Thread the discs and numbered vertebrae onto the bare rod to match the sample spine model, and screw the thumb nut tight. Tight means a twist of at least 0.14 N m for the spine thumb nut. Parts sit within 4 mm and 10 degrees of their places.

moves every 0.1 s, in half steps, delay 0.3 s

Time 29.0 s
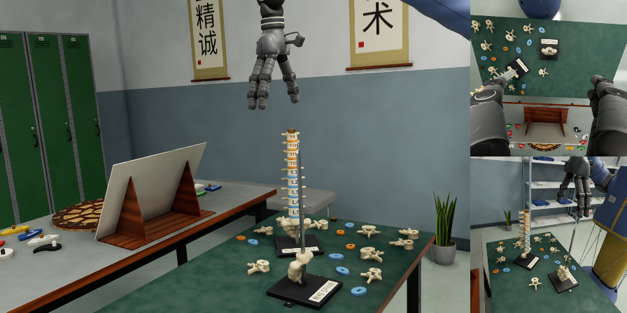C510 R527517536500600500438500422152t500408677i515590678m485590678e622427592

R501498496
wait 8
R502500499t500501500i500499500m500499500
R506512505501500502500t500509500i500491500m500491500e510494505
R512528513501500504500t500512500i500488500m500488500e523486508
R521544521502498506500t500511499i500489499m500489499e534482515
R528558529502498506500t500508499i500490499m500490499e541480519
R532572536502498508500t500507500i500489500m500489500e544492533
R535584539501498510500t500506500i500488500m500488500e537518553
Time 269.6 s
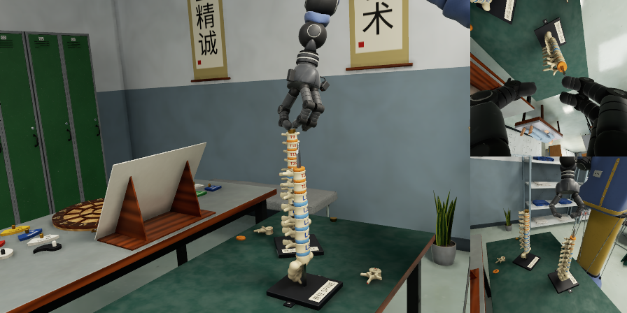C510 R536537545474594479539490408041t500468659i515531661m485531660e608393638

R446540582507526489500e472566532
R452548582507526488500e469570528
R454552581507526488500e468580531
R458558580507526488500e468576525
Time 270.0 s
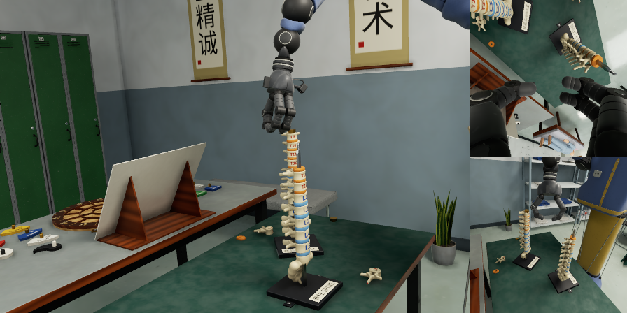C510 R523544564480597487522491403041t500468659i515531661m485531660e605401643

R461562579507526488500e467572516
R463566578507524489500e469584522
R469568576505524490500e474586523
R476572579505524490500
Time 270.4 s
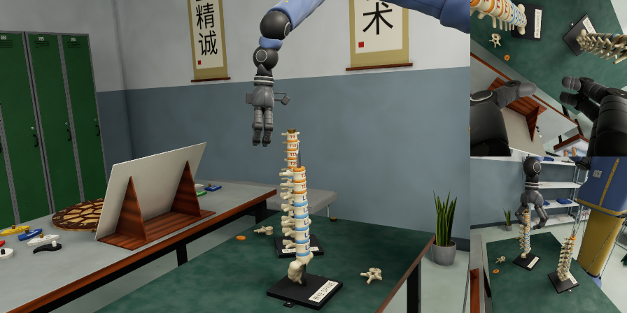C510 R514556581487599493503493400041t500468659i515531661m485531660e599415648

R480572577503524491500e477580515
R486574576503522491500e485592526
R490576576504520493500
R496578575502518493500
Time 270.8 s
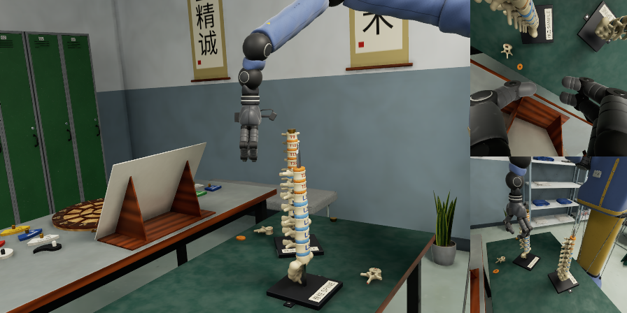C510 R508571598495600497485496401041t500468659i515531661m485531660e594431652

R501578573502518493500e496580522
R509582570503512497500e506590532
R515584569
R522584564
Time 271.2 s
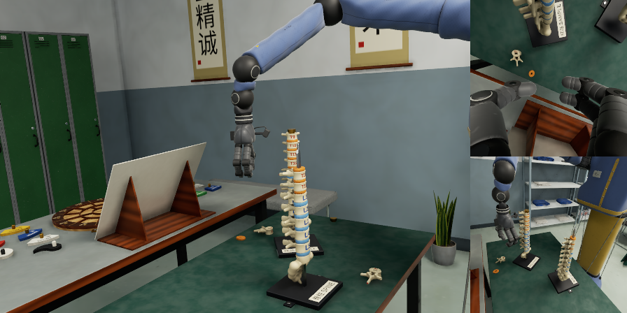C510 R506588614501600498471498404041t500468659i515531661m485531660e593447657

R528584563
R534584556501500504500e521552527
R540586555e533568538
R546586547e538584541
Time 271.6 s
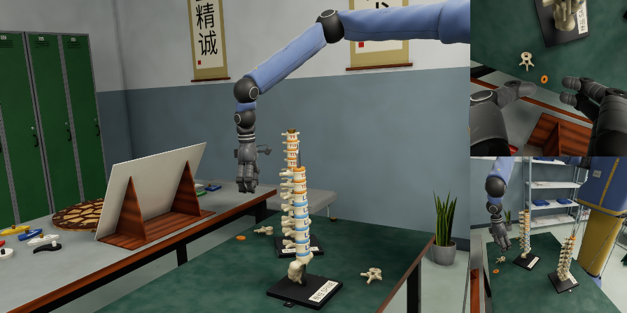C510 R510606628502600499470499405041t500468659i515531661m485531660e596462664

R547586544e533576532
R541578531
R531564520
R522548510
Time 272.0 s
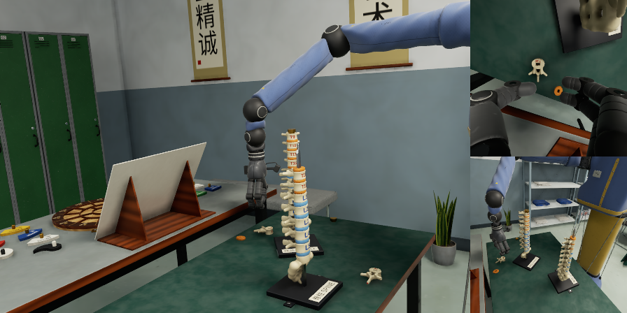C510 R519625639501600499469499405041t500468659i515531661m485531660e603475671

R512534505
R504518501
R504510499
hold
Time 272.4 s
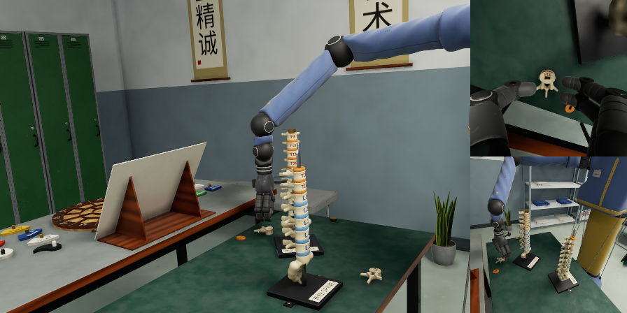C510 R523636643500600499469499405041t500468659i515531661m485531660e605482673

hold
hold
hold
hold
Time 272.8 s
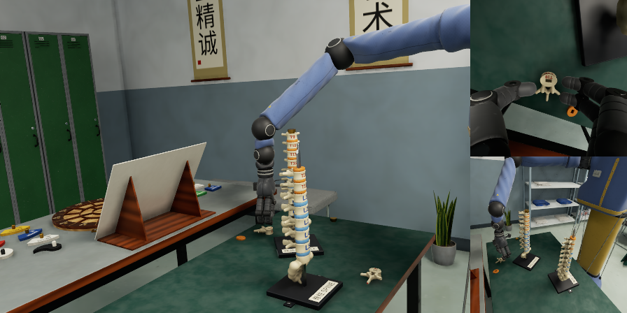C510 R524638643500600499469499405041t500468659i515531661m485531660e606484673

hold
R499496498
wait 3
R501512498
R502530499501500502500
R502538499
R499532498e488524487
R501522496e486520488
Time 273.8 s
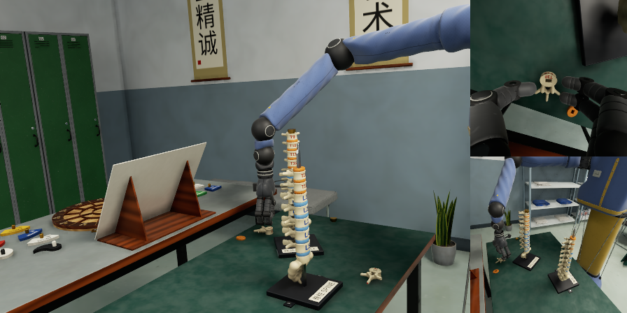C510 R524641643500600499469499405041t500468659i515531661m485531660e605486672

R501514498
R502506499
R502502499
hold
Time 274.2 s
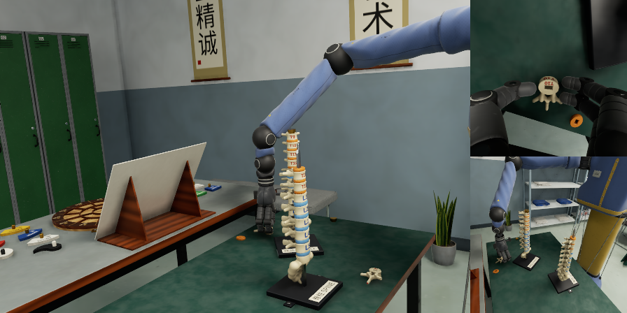C510 R524647643500600499469499405041t500468659i515531661m485531660e604489671

hold
hold
Rt500508500i500491500m500492500
Ri500488500m500489500
Ri500493500m500493500
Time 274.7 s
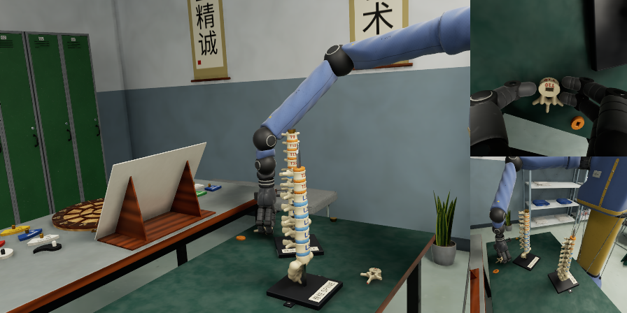C510 R524648643499600499469499405041t500468659i515531661m485531660e604490671

Rt500498500m500499500
Rt500500499i500499499m500500499
Rt500502498i500497498m500498499
Rt500504497m500497498
Ri500497498
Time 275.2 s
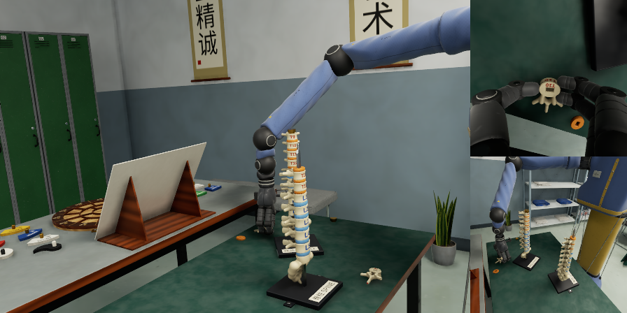C510 R524648643499600499469499405029t500472659i515524661m485524661e604490671

Rt500505498i500495498m500495498
hold
Rm500496499
hold
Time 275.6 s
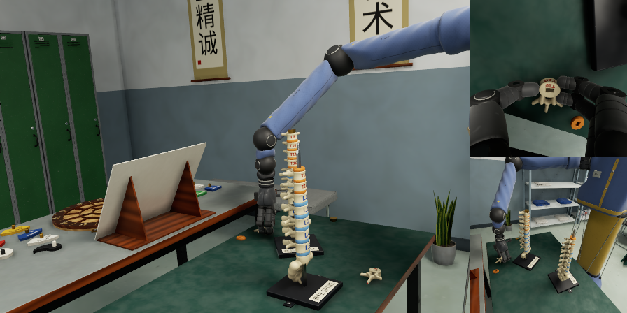C510 R524648643499600499469499405027t500473657i515523660m485523660e604490671

hold
R499494498
R499492498
R501486498
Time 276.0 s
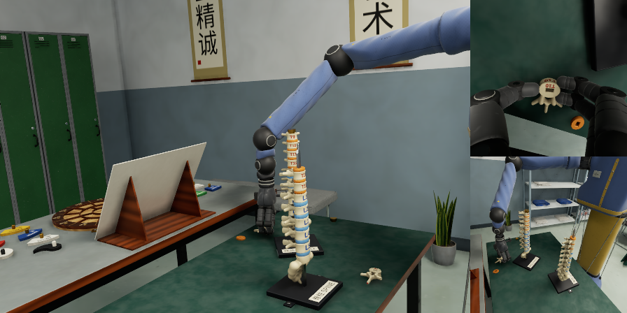C510 R524648643499600499469499405027t500473658i515523660m485523660e604490671

R501480496
R498468494
R495456489
R485442479499502498500
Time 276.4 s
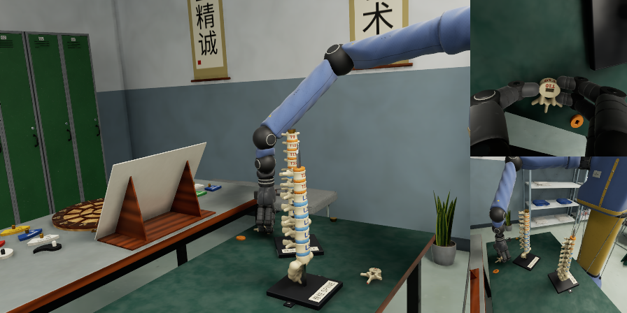C510 R523645643499600499469499405027t500473658i515523660m485523660e604488671

R474430470499504498500e476466484
R466418456499504496500e470460476
R463410447498504494500
R463406440498504492500
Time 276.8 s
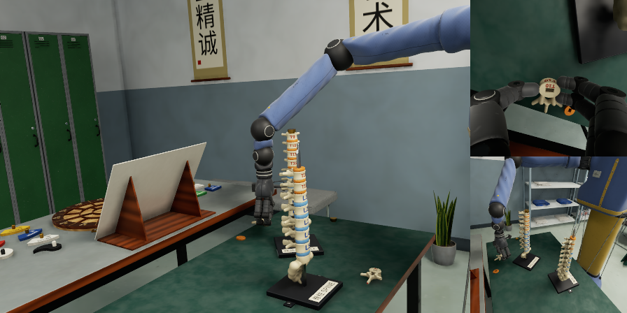C510 R520635640499600499468499405027t500473658i515523660m485523660e603482671

R465404440498506492500e462458466
R470402438496506493500e466452464
R477404438495506491500
R485404438495506491500
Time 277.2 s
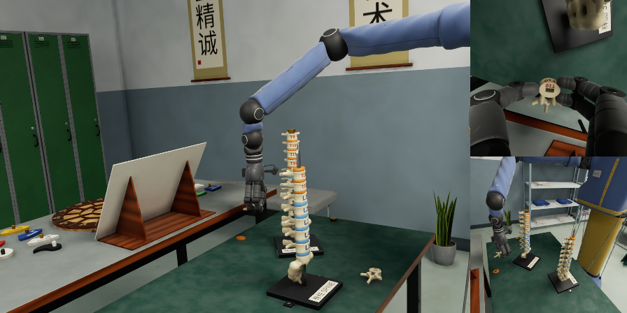C510 R513616628503600497465498406027t500473658i515523660m485523660e597472666

R489402436497506490500
R496402434498506492500e479452471
R502404432498506492500
R509404433498506494500
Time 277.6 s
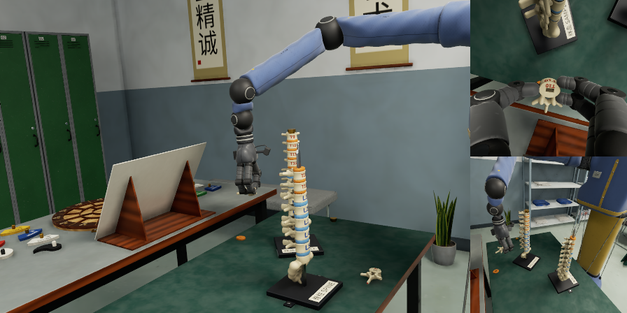C510 R509596616508600494461498408027t500474658i515523660m485523660e593462660

R514408429498506494500
R518408430499506496500e495438478
R524412428499506498500e499424475
R528412427500506500500e505432482
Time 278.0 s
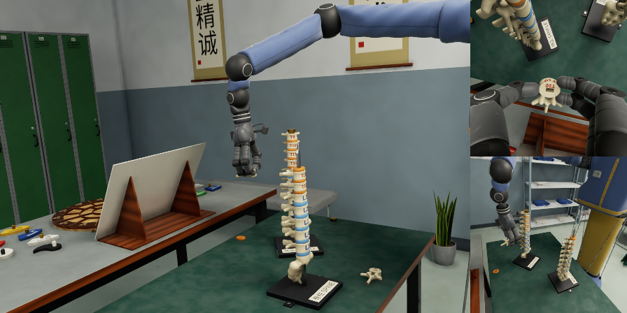C510 R510577602511599493457498410027t500474658i515523660m485523660e591452657

R533416423501506502500e507450489
R537420422501506504500e505460490
R538424419502506506500e507442481
R541430414502506506500t500504499m500496498e506430471
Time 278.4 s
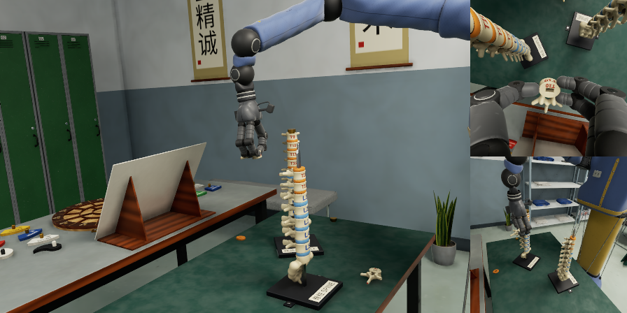C510 R516559587510599493453498412027t500474658i515523660m485523660e593437653

R543432409502506506500e504440472
R544442405502506508500e498460473
R543450403502506508500e494470473
R543458401502504508500
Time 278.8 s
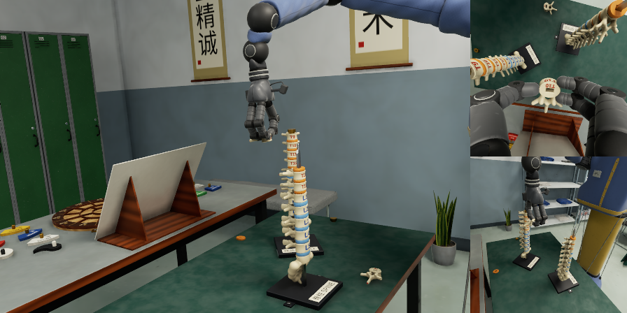C510 R524545571505600495449498414027t500473658i515523660m485523660e594424648

R540464398502504506500
R537478390502506506500
R534492391501506504500e462494438
R527506404501504502500e463500442
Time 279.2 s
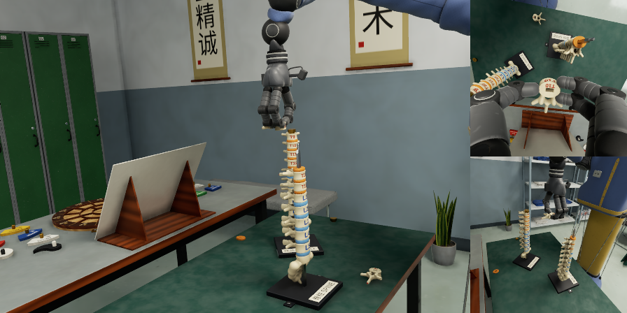C510 R533536551498600497446496416027t500473658i515522660m485523660e592417640

R518516421501502502500
R511524448
R505524469
R502516487498502501500
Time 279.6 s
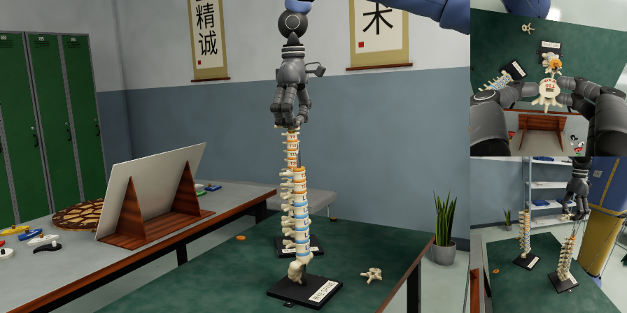C510 R539536531496600498443496418027t500473658i515522660m485523660e584416627

R502508493
hold
R503500495
hold
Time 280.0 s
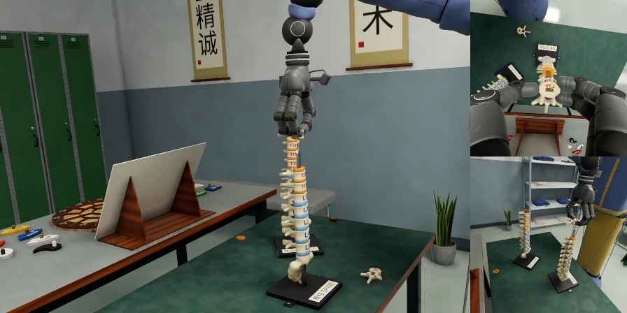C510 R539540528496600498442496419027t500473658i515522660m485523660e581419625

hold
hold
hold
hold
R501498498
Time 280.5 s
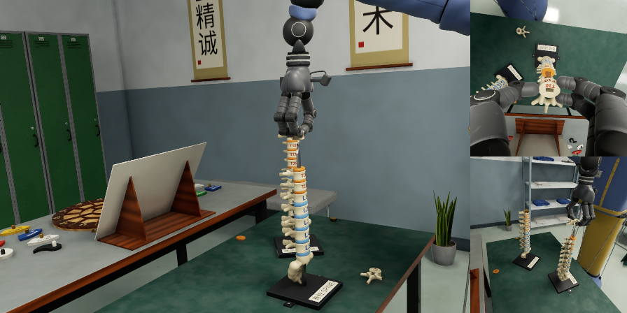C510 R539541527495600498442495418027t500473658i515522660m485523660e581420625

hold
R501500498
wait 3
R501502496501498496500
R499508496502498493500
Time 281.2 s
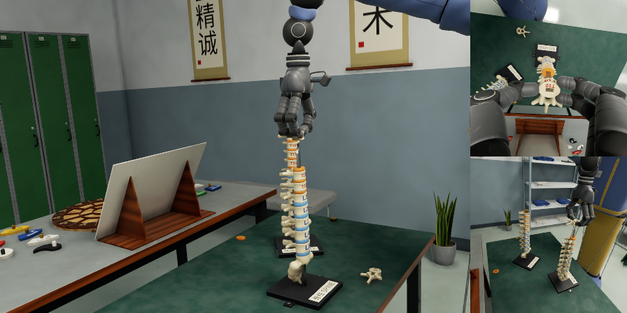C510 R539541527495600498442495418027t500473658i515522660m485523660e581420625

R499512496
R501510496501500498500
R501510498
R502510499
R501514498
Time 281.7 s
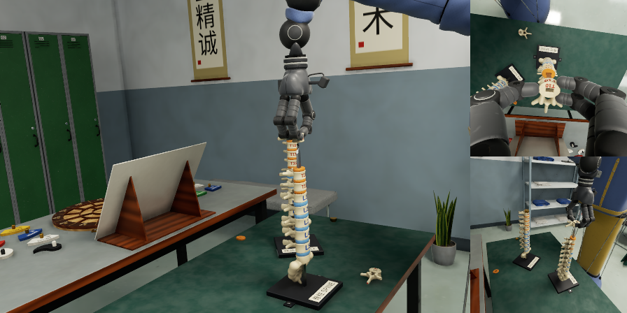C510 R539543527499600498443498418027t500473658i515522660m485523660e579421623

R501518498
R501522496e494514500
R501526496e494514500
R501528496
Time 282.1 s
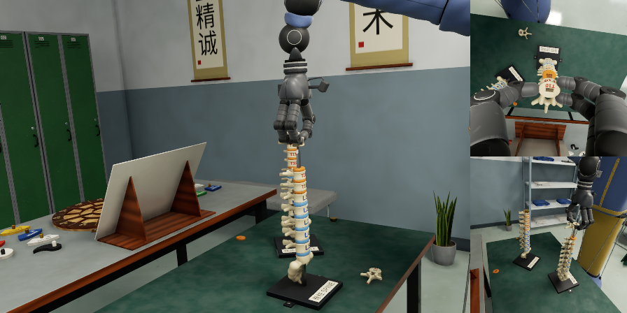C510 R539546527499600498443498418027t500473658i515522660m485523660e578424623

R501530498
R501532498
R501532498
R503526497
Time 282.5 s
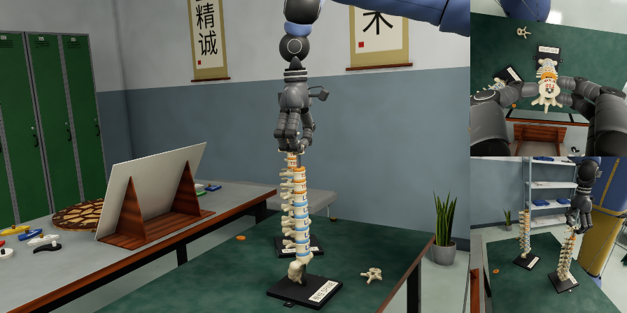C510 R539552527499600498443498418027t500473658i515522660m485523660e577427623

R503518497
R501508498
R501504498
hold
